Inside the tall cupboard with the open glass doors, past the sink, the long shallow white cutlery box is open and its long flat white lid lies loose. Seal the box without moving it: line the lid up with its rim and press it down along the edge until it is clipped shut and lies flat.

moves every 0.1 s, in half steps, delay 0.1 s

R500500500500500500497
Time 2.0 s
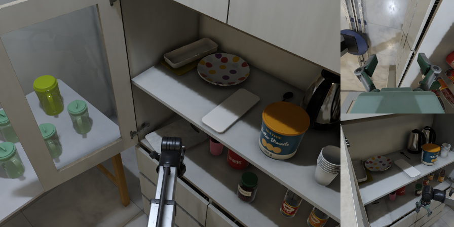C545 R496793443503600501552498586096e492738418

R506488501505500497500
R514466503511500494492
R524436505521500488500
R535410507532500484495
R541392508539500479500
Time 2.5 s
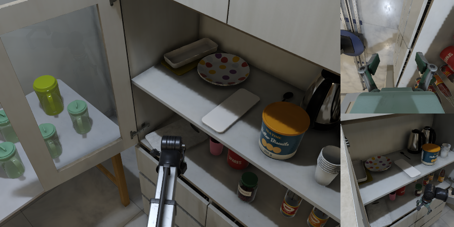C545 R500785444508599510551487585083e492731413

R545386509543498478497
R545384509544498476500
R545384509544498474500
R543384509544498474500
R543382509544498474500
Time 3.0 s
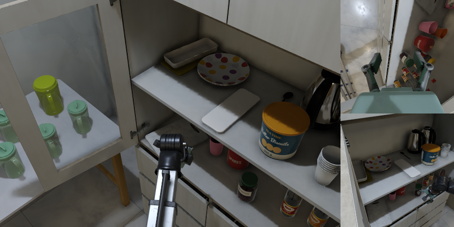C545 R508763446522590537546457578080e492719402

R545382509544498476500
R545380509544498476500
R541390508539498477500
R535406507533498480500
R525434505523498486500
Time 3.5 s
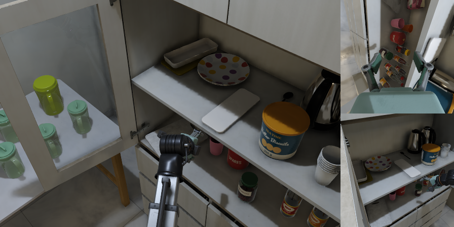C545 R517739447535571561535429561080e493708390

R513464505
hold
hold
hold
R504500503
R515502515
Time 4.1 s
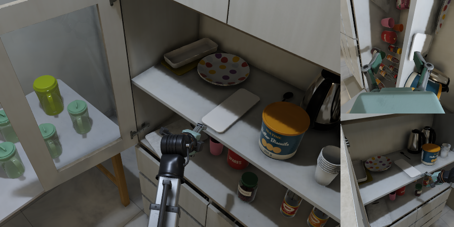C545 R519733448538564567532423556080e494705387

R530504535
R548506555
R560508569
R560508569
R553510560
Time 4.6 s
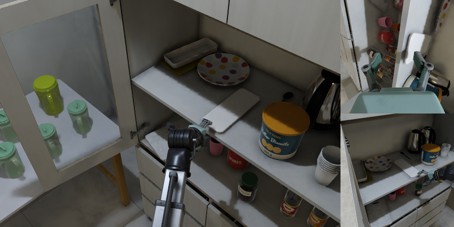C545 R526734455538564567532423556080e500705394

R537516540
R522524523
R510528510
R503524505
R496516497
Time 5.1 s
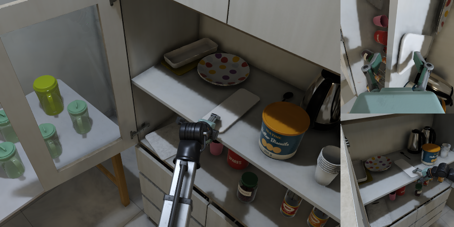C545 R533738464537564567532424556080e506708402

R488506487
R480502480
R475502474
R471502472
R469502469
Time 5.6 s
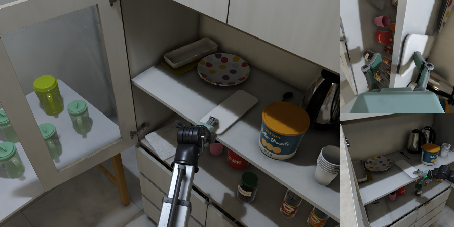C545 R530739461538564567532423556081e503709399

R471502472
R476498477
R485488485
R491478492500502500495
R496478497507500495500
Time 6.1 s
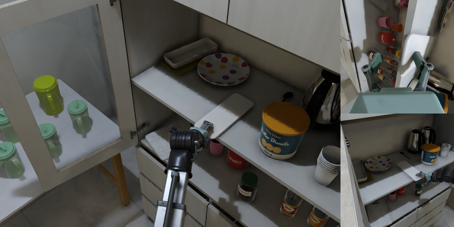C545 R526738456538564567532423556080e499708395

R496484499514500491486
R496490499526500485500
R496492499532500482491
R495492497539500479500
R495490497542500476490
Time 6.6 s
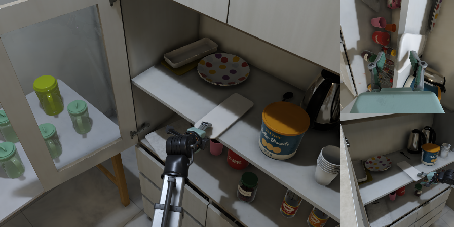C545 R525735456543551575525414544057e496714389

R495490497544500476500
R495490497544500476491
R493490496544500476500
R493490496542500476495
R490492498535498478500
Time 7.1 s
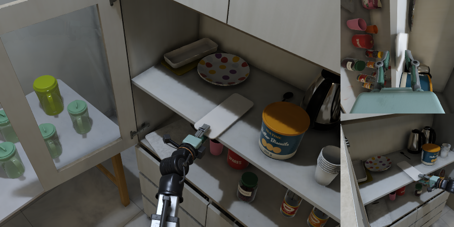C545 R524733455549521584511402518039e493725383

R492494498528498483500
hold
hold
hold
hold
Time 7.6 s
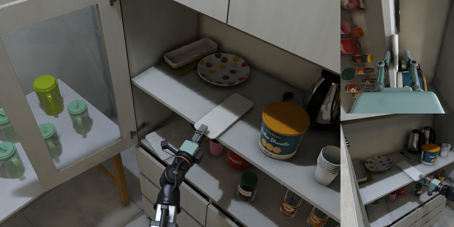C545 R523732455550501587500400501034e491735381

hold
R502506500
R505510503500500500474
hold
hold
hold
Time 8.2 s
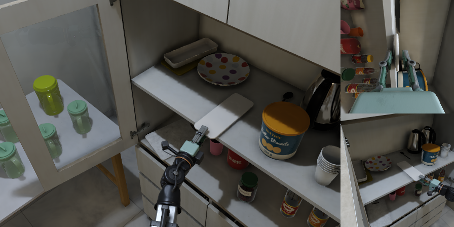C545 R524733455550500587500400500017e492735381

hold
R500492500
R500478500502500500495
R500444500
R500412500
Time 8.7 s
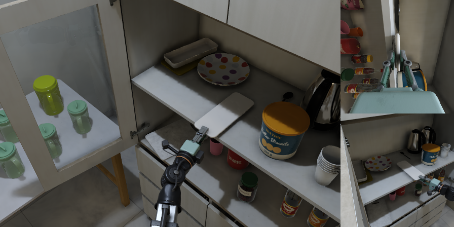C545 R524732455550500587500400500013e492735381

R500404500500500498500
R500418500
R500448500
R500474500
hold
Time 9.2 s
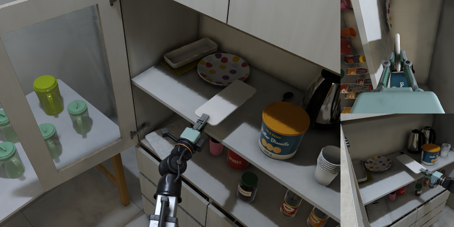C545 R524716456550500587500400500013e492722382

hold
hold
hold
B500506500
B500516500
B500527500
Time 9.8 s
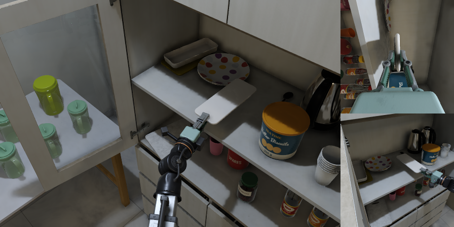C545 R523715456550500587500400500013e491721382

B500538501
B500547501
B500554501
B500560500
B501564500
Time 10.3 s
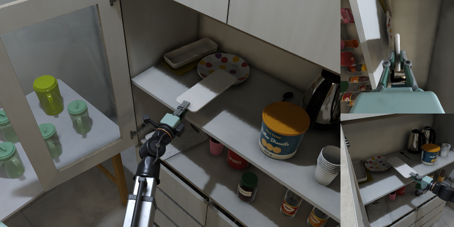C545 R505715474549500587500400500013e476721398

B501566501
B500565501
R498498498 B500562501
B500558501
B500553501
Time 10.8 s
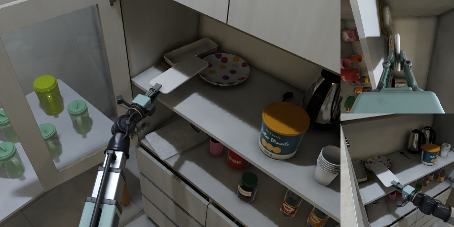C545 R477716501549500587500400500013e446721427

B501545500
B501536500
B500525500
B500514500
hold
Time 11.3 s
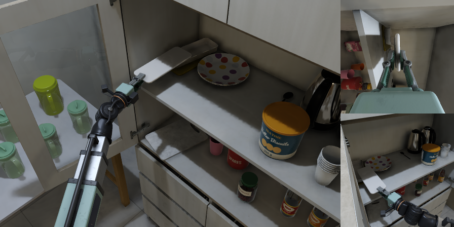C545 R464715514549500587500400500013e434721439

hold
hold
hold
hold
hold
R513496519500504502500
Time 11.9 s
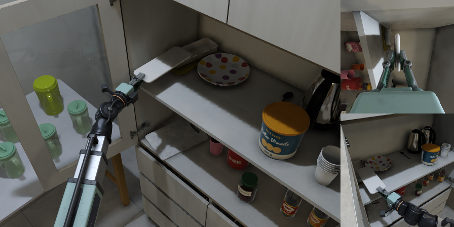C545 R465715514549500587500400500013e433721440

R526492542497506504500
R545486572495512505500
R558482595493516507500
R566478609492520509500
R571478614492520511500
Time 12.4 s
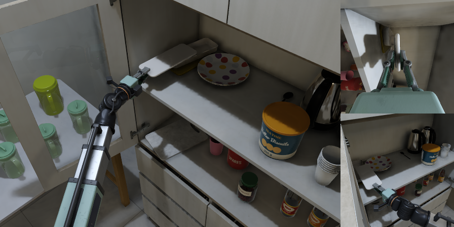C545 R472713525555504583503400503013e438715457

R568484609494518509500
R563490600495514507500
R555498591497510505500
R551504582497506504500
R544508574498504502500
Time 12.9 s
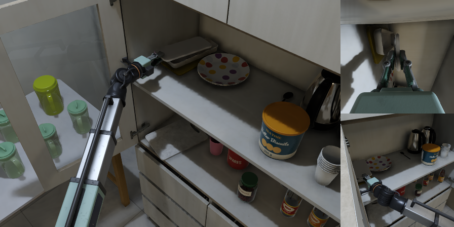C545 R484711545563511577509401507013e444710477

R538510565498504502500
R526508544
R514504523
hold
hold
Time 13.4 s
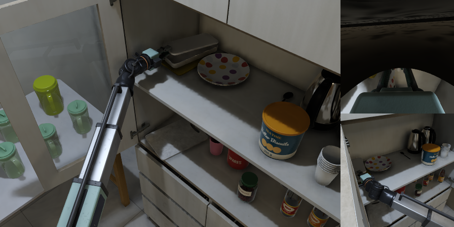C545 R491712557565513575511401508013e450710490

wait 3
R502506500
R502510498
R502514498
R502512498500500500517
hold
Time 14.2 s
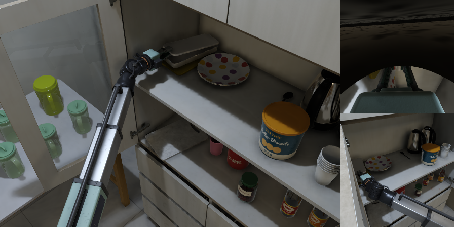C545 R492714557565513575511401508013e450711490

hold
hold
R500500502500500502504
R504498503491500513500
R507496505482500527503
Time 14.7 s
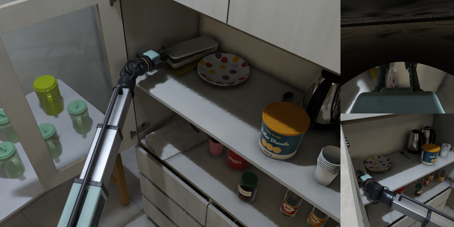C545 R492715557565514575511401508034e450711491

R509494506476500536500
R507496507474500540503
R505496507471500541500
R505496507471498543500
R505496505471498543500
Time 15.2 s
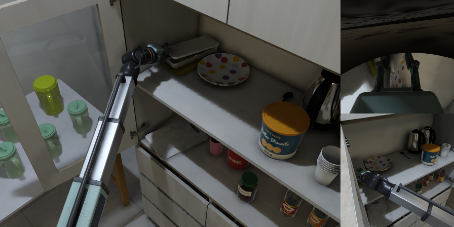C545 R493714558559538571533408522040e454699494

R505498505471498541503
R502502502477500532500
R496508499483500523500
R493514495486500518500
R493514495489500516503
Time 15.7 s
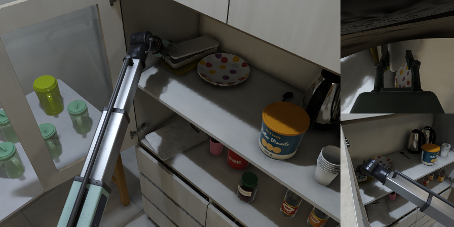C545 R494714559545564562555425537043e462685501

R493514495491500515500
R491512494491500515500
R487510491492500511500
R486506489494500509500
R495502495
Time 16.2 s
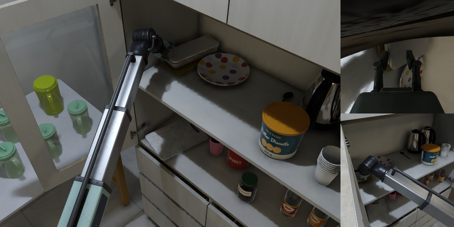C545 R492717557538573557562434543046e464683502

R505498503
R513496509
R513496509
R504484503500502502500
R496472497501506504503
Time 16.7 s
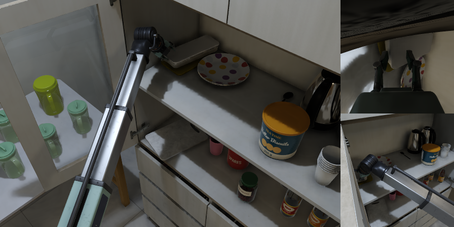C545 R493717558537574556563436543046e466683503

R504470503506518511500
R516476511509528518504
R528486522512536523500
R534488525511540525500
R534490525513540525500
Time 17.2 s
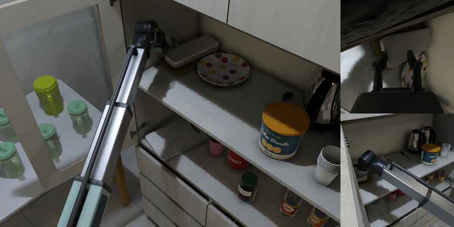C545 R495712559537575554574440531050e467678506

R536490526513542525505
R536492526513540525500
R536494526513540525500
R534498525513540525500
R536502526513542525503
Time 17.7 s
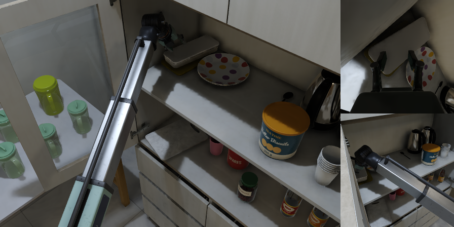C545 R502710565539577550589454503055e473675513

R536506526511542525500
R534508523511540525500
R534512523513540525500
R532514523513540525500
R532518525513540527500
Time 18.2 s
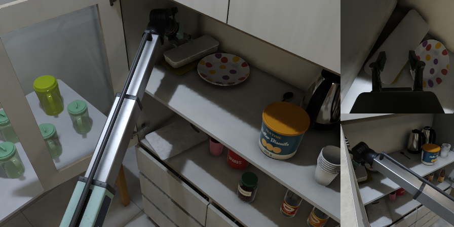C545 R509711570539580546592471472058e480674521

R532518525513540527503
R534520525513540525500
R532518523511540525503
R529516520510534520500
R521514516509526516500
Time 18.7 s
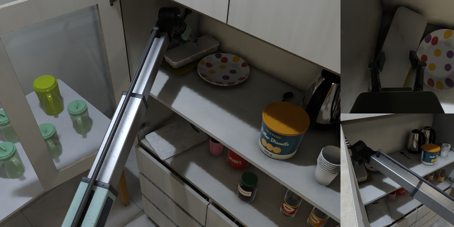C545 R516715575537583542583492445062e487675528

R513508509506516509500
R505504505
hold
hold
hold
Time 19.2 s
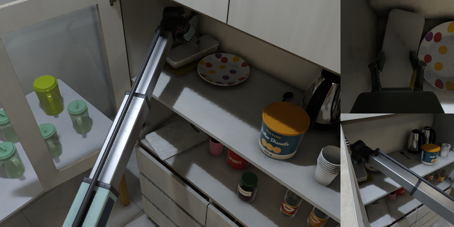C545 R519717577536584542576500435062e490676531

R500504500
R500508500
R500512500
R500514500
R500514500
R500514500
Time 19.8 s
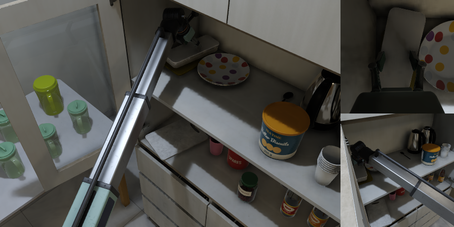C545 R519718577536584542576500435062e490678531

R500518500
R500524500498500502500
R500528500
R500532500
R500536500
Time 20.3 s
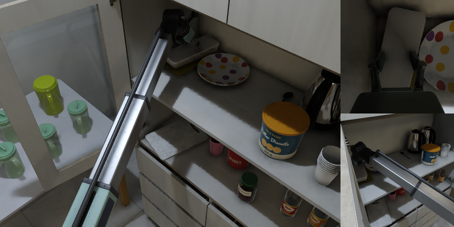C545 R519719577536583542576500435062e490679530

R500540500
R500546502
R500550502
R502506502498500502500
hold
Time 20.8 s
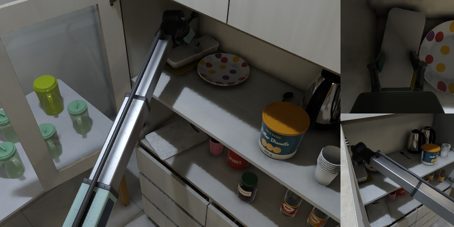C545 R519719576536582543576501435064e490680530

hold
hold
hold
hold
R500494500498500502500
R502484500
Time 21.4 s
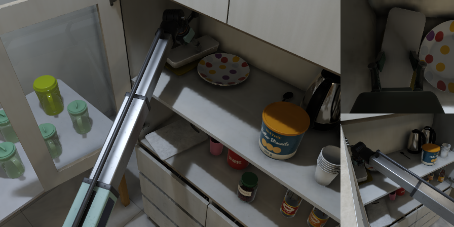C545 R519719577536583542576500435062e490679530

R502482500
hold
hold
hold
R511498508503500496500
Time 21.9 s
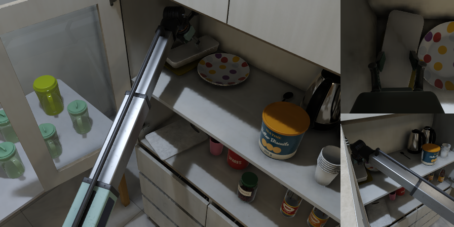C545 R519716577535584542576500435062e491676530

R521494516507500493500
R539496528513500488500
R550500535517500487500
R550508535517500487500
R541512529515500489500
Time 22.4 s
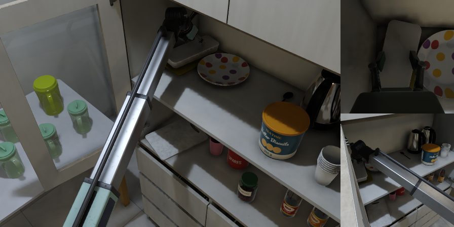C545 R524716580540579546576500435062e493678532

R527518518510500492500
R513522509
R505524503
R502522502
R500522502
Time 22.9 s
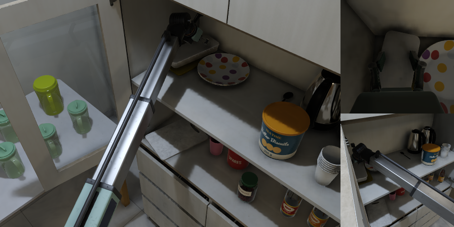C545 R529718584544574551576500435062e496683532

R500518502
R500506502
R498492500
R484486491495500505500
R466484477491500506500
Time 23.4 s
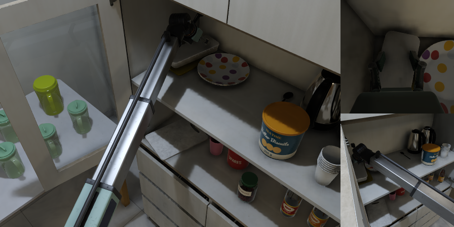C545 R529718584544573552576500435062e496683532

R437482459485500511500
R417488445481500514500
R405496436480500518500
R403504434478500520500
R414510442480500516500
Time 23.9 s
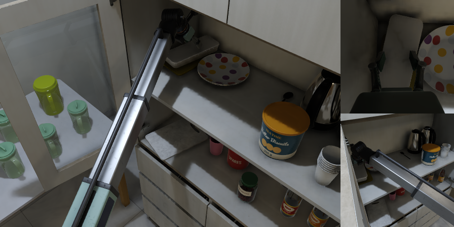C545 R515716574537582543576500435062e485676527

R433514456483500513500
R458518473490500508500
R480522488
R493524496
R498522500
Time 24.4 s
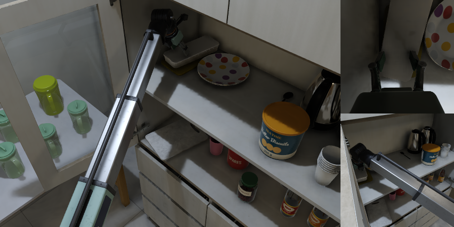C545 R504719567531588536576500435062e480676524

hold
hold
R498506500
R497486495
R486462467
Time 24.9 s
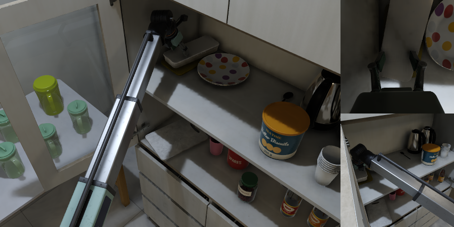C545 R504719567531588536576500435062e480676524

R475436434500498500505
R463430401500494500500
R458446385500490500512
R455466379500486500500
R452482374502480498506
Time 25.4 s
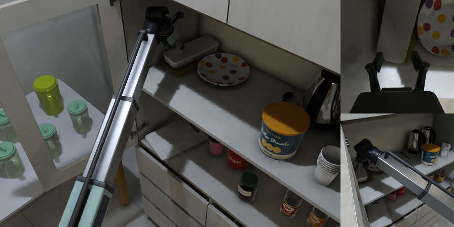C545 R499709554529588536578500437074e475668511

R450488372502478498500
R450494372502476498507
R450494372502478500500
R451496370502478500506
R450496372500478498500
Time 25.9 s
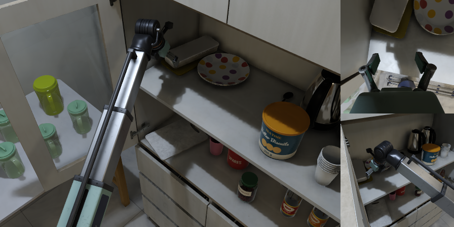C545 R488706525524587542587500451089e467667476

R453496376500478498504
R460496394500480498500
R468496416502484500500
R480498449
R489500475
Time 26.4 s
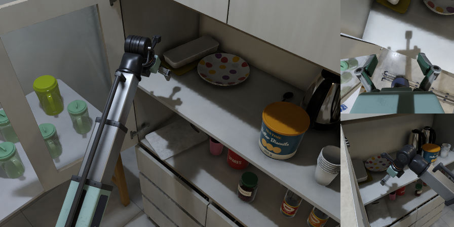C545 R480705504519587546593500463096e462668457

hold
hold
hold
hold
hold
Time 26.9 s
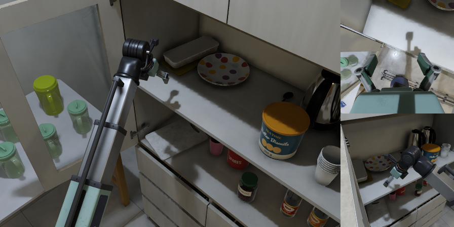C545 R478705501518587547593500464096e461668453

hold
hold
hold
hold
hold
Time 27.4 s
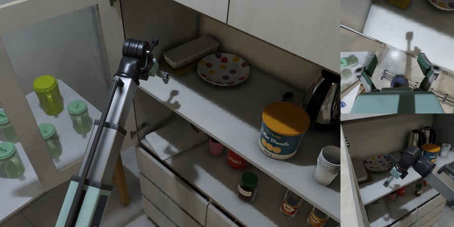C545 R478705501518587547593500464096e461668454

done
